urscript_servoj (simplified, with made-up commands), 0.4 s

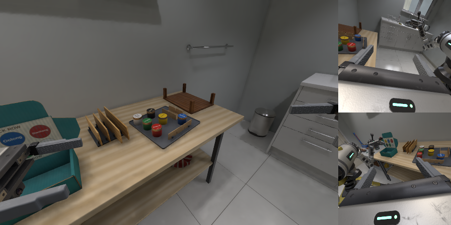R joints -1 54 42 112 -42 88 -41, 323 -308 277, 26 95 -15, 96 -27 -4, 110. L joints 0 21 35 142 -69 86 -26, 294 170 224, 34 -94 -7, -94 -35 6, 110. Torso joints 318. Base. Camera 130 -5 417, 87 -5 -49, -5 -100 0
right: servoj([-0.0179, 0.9486, 0.7399, 1.9589, -0.7414, 1.5445, -0.7141])
right: rq_move(0)
left: servoj([0.0023, 0.3744, 0.6085, 2.4841, -1.2095, 1.4980, -0.4474])
left: rq_move(0)
set_torso([0.318])
set_base([0.000, 0.000, 0.0000])

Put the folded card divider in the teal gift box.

right: servoj([-0.0160, 0.9495, 0.7342, 1.9624, -0.7437, 1.5384, -0.7135])
left: servoj([0.0009, 0.3747, 0.6133, 2.4822, -1.2059, 1.4996, -0.4487])
set_base([0.011, 0.001, 0.1476])
